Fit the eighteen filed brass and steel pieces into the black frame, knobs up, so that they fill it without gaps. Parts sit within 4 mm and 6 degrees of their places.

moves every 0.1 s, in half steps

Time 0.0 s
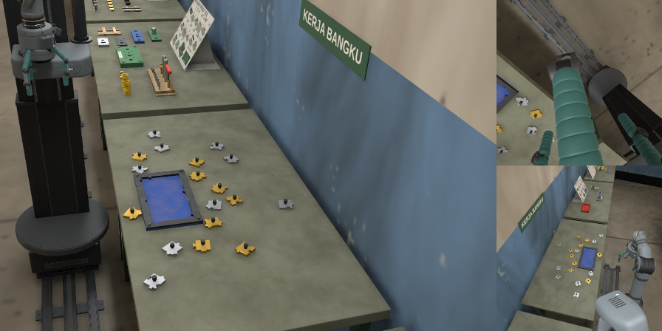C531 R348686662500600499405500470128e328608718

hold
B501500502
B504500507
B509500514
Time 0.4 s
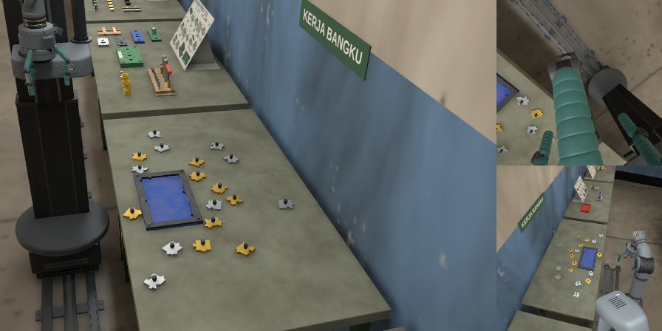C531 R350686662500600499405500468128e328608718

B514500521
B518500527
B523499533
B528498540
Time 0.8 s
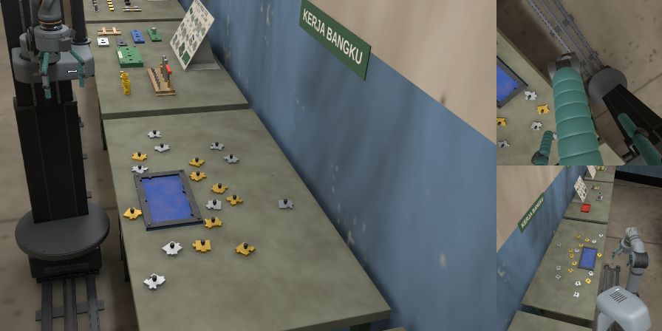C531 R364686659500600499408500460128e337608713

B532497546
B537496552
B542494557
B546491562
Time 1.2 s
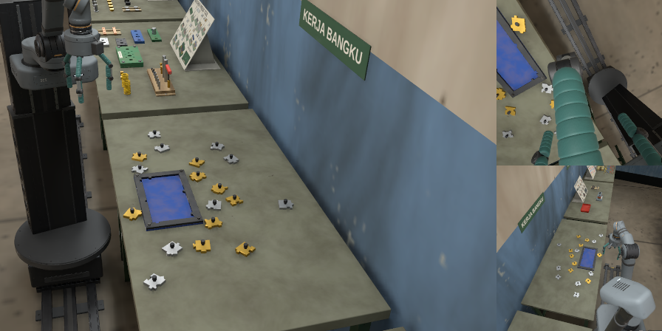C531 R389686654500600499416500446128e352608704

B551487566
B555483571
B558480574
B559476577
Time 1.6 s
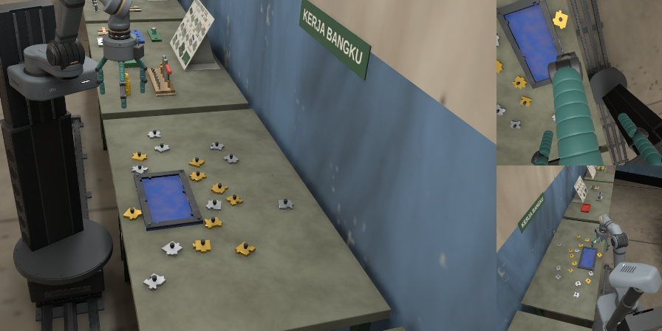C531 R415686650500600499428500431128e373608692

B561470579
B561466581
B561461583
B558457583
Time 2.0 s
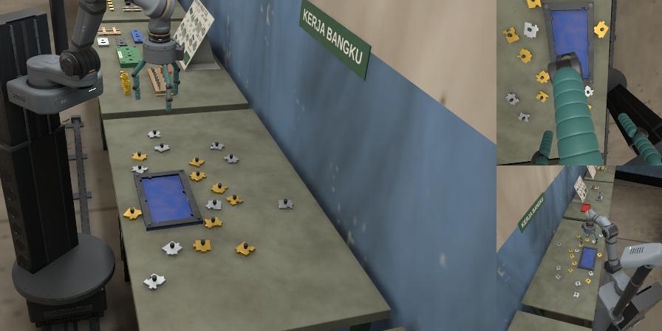C531 R448686649500600499449500414128e393608679

B557453584
B553450583
B548447581
B543446579
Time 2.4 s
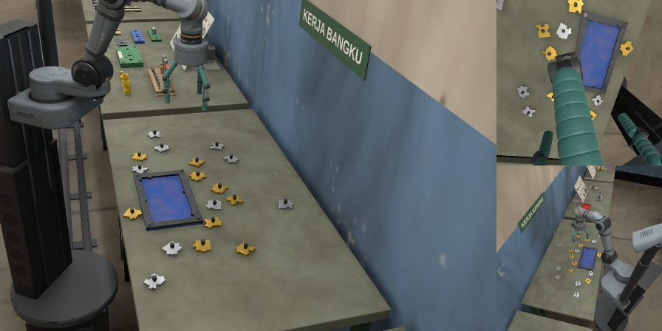C531 R468687651500600499469500405128e411608667

B539446578
B534446576
B528448572
B524451568
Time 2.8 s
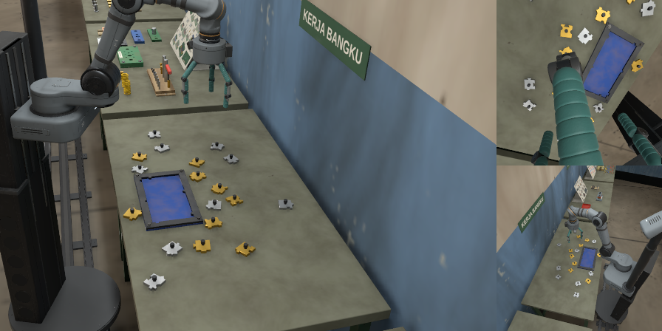C531 R482686657500600500495500400128e422608658

B520453565
B515457559
B511461554
B508466549
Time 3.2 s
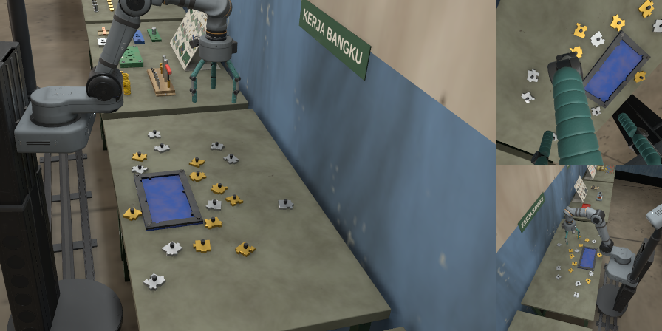C531 R486686663501600500512500401128e427608654

B507470543
B505475537
B503479531
B501484524
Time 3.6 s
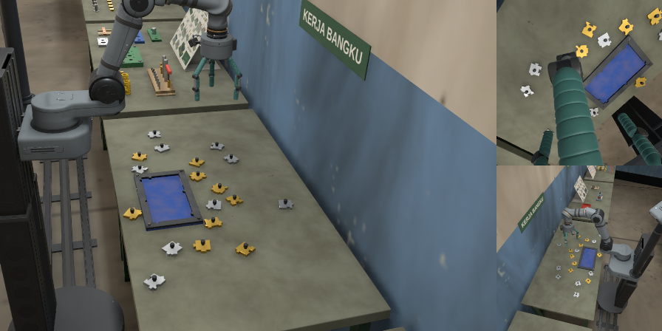C531 R486686668501600500523500403128e428608652

B501488517
B501493511
hold
hold
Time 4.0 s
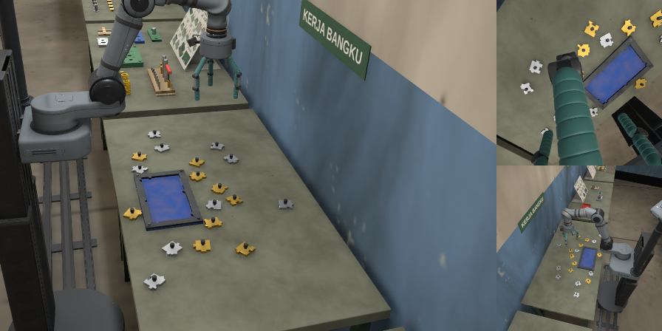C531 R485686669501600500525500403128e428608651

hold
hold
hold
E497501
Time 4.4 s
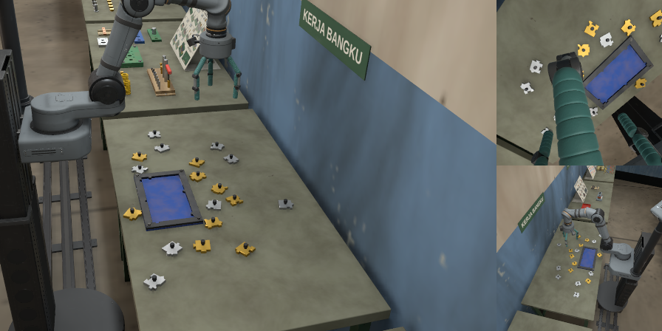C531 R485686669501600500525500403128e429608651

E482504
E454510
E421517
E390524
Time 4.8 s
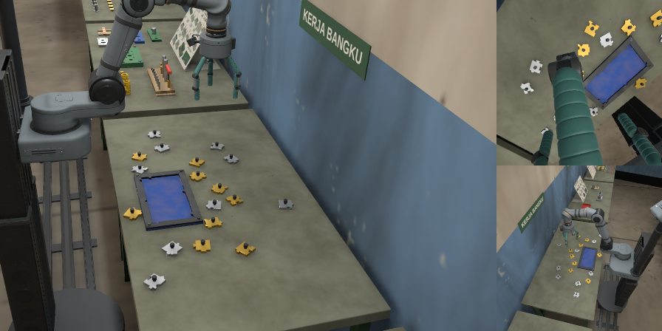C531 R485686669501600500525500403128e429608651

E367529
E355531
E356531
E369528
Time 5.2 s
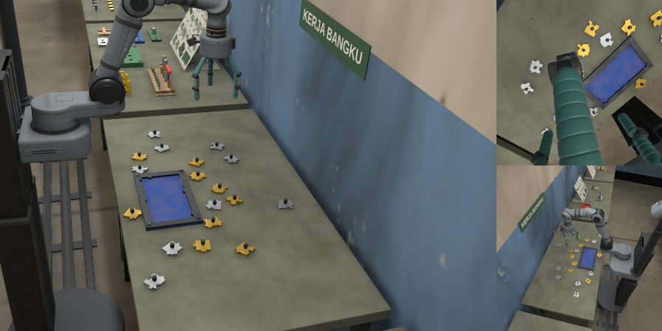C531 R485686669501600500525500403128e429608651

E394523
E428515
hold
hold
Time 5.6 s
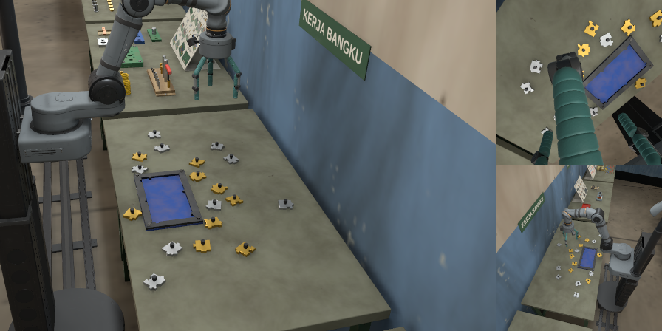C531 R485686669501600500525500403128e429608651

hold
hold
hold
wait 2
R489510499501496502460
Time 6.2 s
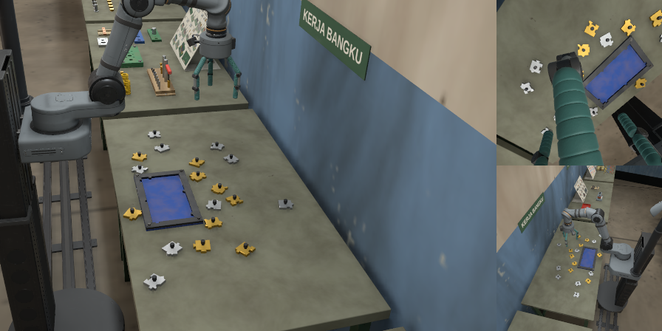C531 R485686669501600500525500403128e429608651

R477522498504490507460
R455538496506482515460
R435556492509470523460
R418572488511458532460
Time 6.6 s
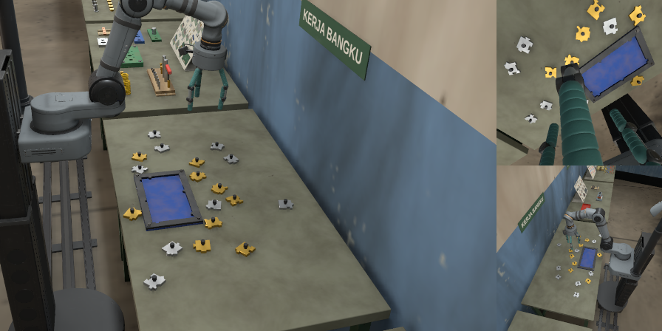C531 R474697668487599504542509410100e428608649

R409578489511454538460
R416572489507458538460
R426562488503464530460
R446544493502476520460
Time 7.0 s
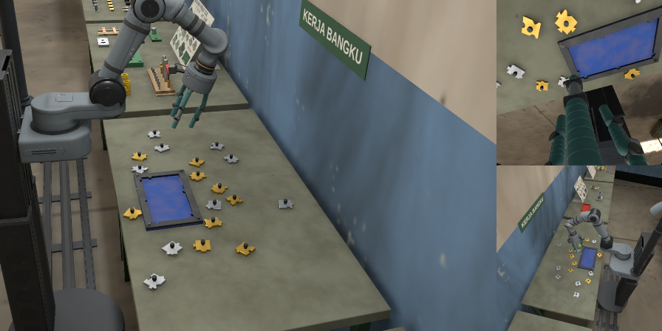C531 R456712665462593500563526427063e436611650

R467526495499488511461
R486512496499494504500
hold
hold
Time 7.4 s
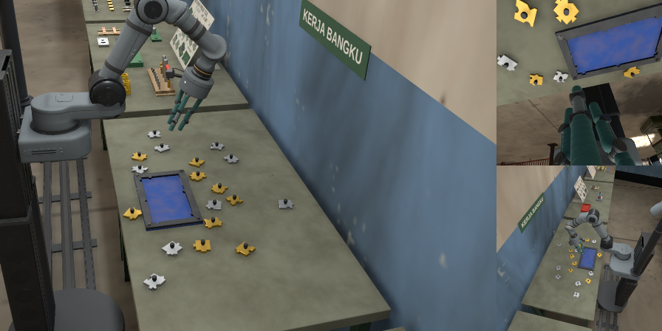C531 R454714664459591498565528429029e438612651

hold
R503500489500508500500
R509500473500514500500
R514498448500526500500
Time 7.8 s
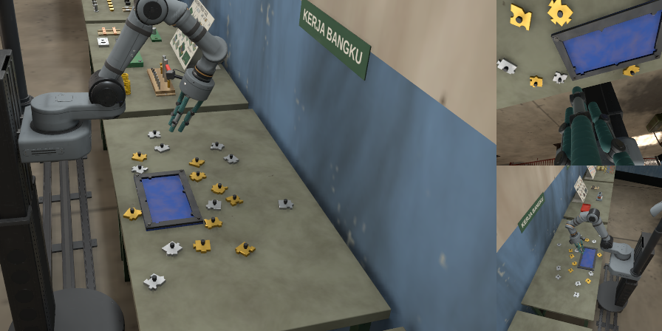C531 R455714660459591501559528424029e439612649

R518498434500536500500
R517500443500530500500
R512500461500518500500
R506500484499508498500
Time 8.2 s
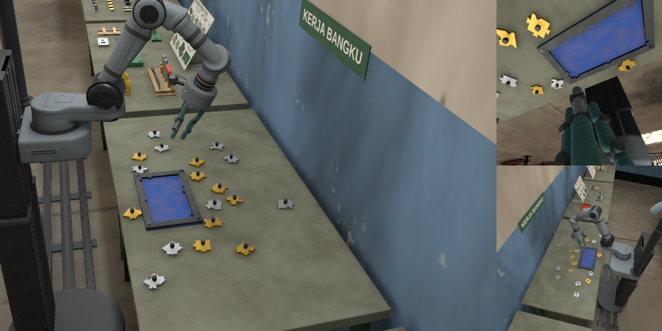C531 R458714649460591510544528415029e440612639

hold
hold
R497500484498494501500
R494500464498486501500
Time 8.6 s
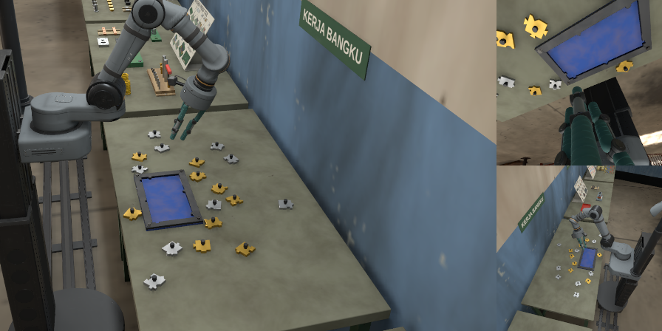C531 R458714647460592508546527415029e439612638

R487500433500468500500
R483500405501452502500
R482498393501446502500
R483498397500448500500
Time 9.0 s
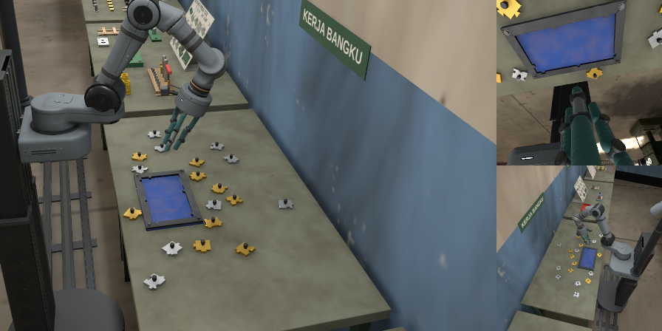C531 R454714627460591495572528436029e438611632

R486500423500460500500
R491500453498478501500
R496500478498490501500
R500500494
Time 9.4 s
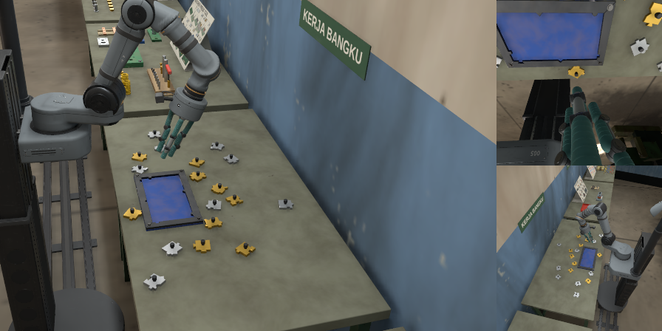C531 R452714618461591489581528448029e435610628

hold
hold
hold
R501508502e501508502
R500524500e501524502
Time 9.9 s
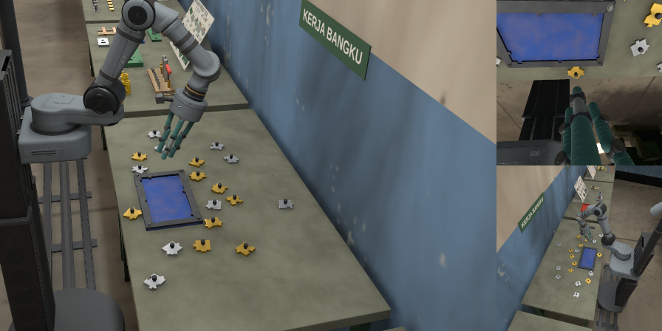C531 R452715618461591488581527448029e435610628

R500538500e501538502
R500548500e504544501
R500550500e506544500
R500544500e502542499
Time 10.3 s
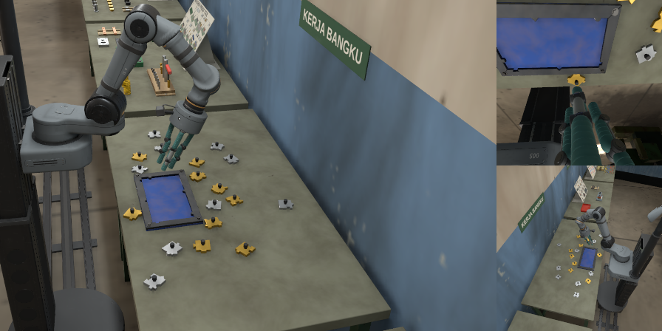C531 R452726618461591488581528448029e436619628

R500542500e500542500
R500542500e500542500
R500540500e498540501
R500538500e498540501
